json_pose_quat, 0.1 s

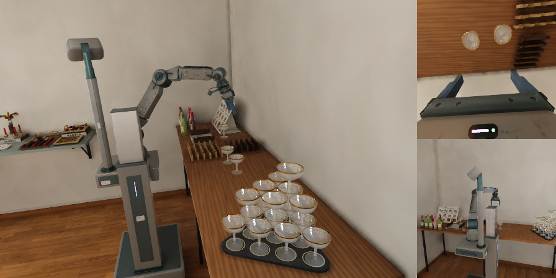R -62 -599 372, 1 -30 -96, 100 0 1, 110. Base. Camera -1613 -209 729, 94 -14 -31, -17 -98 -6
{"arm": {"position": [-0.062, -0.599, 0.372], "rotation": [0.108, 0.700, 0.698, -0.104], "gripper": 0.110}, "base": [0.000, 0.000, 0.000]}

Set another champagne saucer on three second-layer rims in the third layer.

{"arm": {"rotation": [0.109, 0.700, 0.698, -0.103]}, "base": [0.049, 0.000, -0.001]}
